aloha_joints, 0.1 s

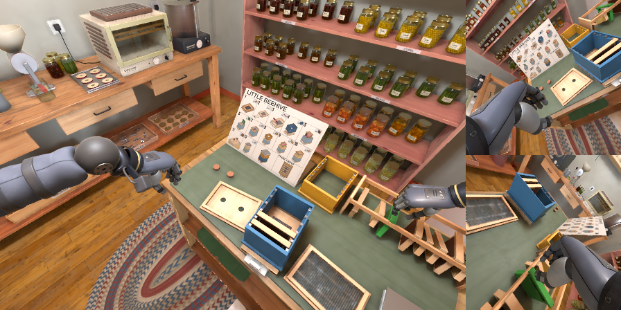R joints -9 82 -16 71 -47 59 79, 391 -568 985, 7 -3 -100, 51 86 1, 9, tips 15 30 124, 15 65 126, 6 43 74, -10 40 66, -21 39 60. L joints 69 53 -79 115 64 -54 21, 501 128 1099, 0 0 -100, -71 71 0, 24, tips 15 -27 124, 21 -66 125, 4 -66 125, -12 -67 122, -28 -68 109. Torso joints 874. Base. Camera 130 -9 1586, 69 -8 -72, -12 -99 0
[1.204, 0.921, -1.385, 2.015, 1.112, -0.950, 0.359, 0.25, 0.015, -0.027, 0.124, 0.021, -0.066, 0.125, 0.004, -0.066, 0.125, -0.012, -0.067, 0.122, -0.028, -0.068, 0.109, -0.154, 1.425, -0.287, 1.234, -0.816, 1.026, 1.371, 0.10, 0.015, 0.030, 0.124, 0.015, 0.065, 0.126, 0.006, 0.043, 0.074, -0.010, 0.040, 0.066, -0.021, 0.039, 0.060, 0.874, 0.000, 0.000, 0.000]

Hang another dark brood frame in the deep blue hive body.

[1.204, 0.920, -1.385, 2.014, 1.112, -0.951, 0.358, 0.24, 0.015, -0.028, 0.124, 0.021, -0.066, 0.125, 0.004, -0.066, 0.125, -0.012, -0.067, 0.122, -0.028, -0.068, 0.109, -0.039, 1.334, -0.323, 1.031, -0.874, 1.066, 1.409, 0.09, 0.015, 0.030, 0.124, 0.015, 0.065, 0.126, 0.006, 0.043, 0.074, -0.010, 0.040, 0.066, -0.021, 0.039, 0.060, 0.874, 0.000, 0.000, 0.000]
